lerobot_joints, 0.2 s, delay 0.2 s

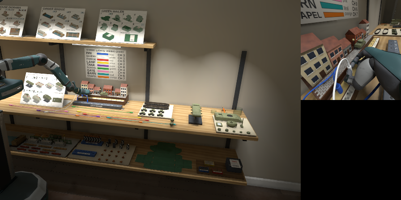R joints -57 76 71 -26 61, 447 656 61, -15 73 -67, 98 22 2, 2, tips 18 34 107, 19 57 109, 7 45 62. Torso joints 787. Base. Camera 1345 -1373 822, -12 93 -35, 99 15 4
{"j1.pos": -56.7, "j2.pos": 76.5, "j3.pos": 70.5, "j4.pos": -25.6, "j5.pos": 60.8, "grip.pos": 2, "thumb_x.pos": 17.7, "thumb_y.pos": 34.0, "thumb_z.pos": 106.9, "index_x.pos": 18.6, "index_y.pos": 56.6, "index_z.pos": 108.5, "middle_x.pos": 6.8, "middle_y.pos": 44.9, "middle_z.pos": 61.6, "t1.pos": 787.4, "forward.pos": 0.0, "left.pos": 0.0, "turn_left.pos": 0.0}

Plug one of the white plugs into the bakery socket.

{"j1.pos": -56.9, "j2.pos": 77.3, "j3.pos": 69.7, "j4.pos": -25.5, "j5.pos": 61.4, "grip.pos": 0, "thumb_x.pos": 19.4, "thumb_y.pos": 44.0, "thumb_z.pos": 101.9, "index_x.pos": 20.5, "index_y.pos": 47.3, "index_z.pos": 103.2, "middle_x.pos": 6.7, "middle_y.pos": 45.3, "middle_z.pos": 62.3, "t1.pos": 787.4, "forward.pos": 0.1, "left.pos": 0.0, "turn_left.pos": 0.0}
